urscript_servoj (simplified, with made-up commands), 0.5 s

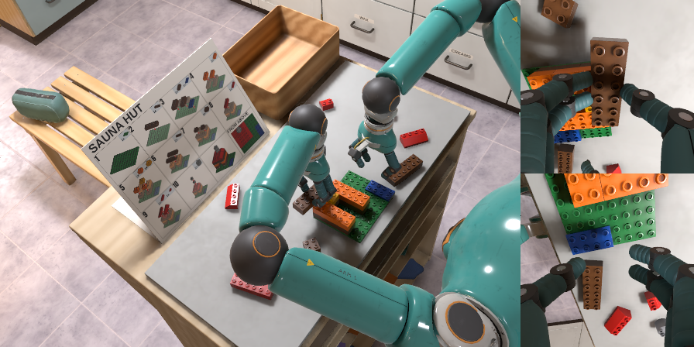R joints 143 60 -97 119 115 -76 90, 405 -77 954, 1 -1 -100, 99 -12 1, 43, tips 0 -31 145, 12 30 146, -12 30 147. L joints 134 55 -88 102 -69 85 67, 478 67 960, 1 1 -100, 99 -12 1, 25, tips 0 21 145, 12 -21 146, -12 -21 146. Torso joints 384. Base. Camera 46 583 1951, 45 -40 -80, -77 -63 -13
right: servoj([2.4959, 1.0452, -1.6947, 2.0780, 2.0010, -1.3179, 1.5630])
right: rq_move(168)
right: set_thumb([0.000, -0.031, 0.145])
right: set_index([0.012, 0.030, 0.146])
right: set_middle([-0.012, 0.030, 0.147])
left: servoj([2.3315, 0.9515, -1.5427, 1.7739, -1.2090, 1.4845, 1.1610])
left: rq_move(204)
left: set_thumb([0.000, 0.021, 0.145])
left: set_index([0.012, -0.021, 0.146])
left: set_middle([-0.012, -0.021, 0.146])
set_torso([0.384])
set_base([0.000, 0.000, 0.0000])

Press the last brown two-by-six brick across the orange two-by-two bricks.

right: servoj([2.4584, 1.2947, -1.7506, 2.3282, 1.9191, -1.2981, 1.6785])
right: rq_move(167)
right: set_index([0.012, 0.029, 0.146])
left: servoj([2.3600, 0.8639, -1.5548, 1.7851, -1.1900, 1.4486, 1.4072])
left: rq_move(233)
left: set_thumb([0.000, -0.002, 0.135])
left: set_index([0.012, -0.001, 0.137])
left: set_middle([-0.012, -0.001, 0.139])
set_base([0.000, 0.000, 0.0001])
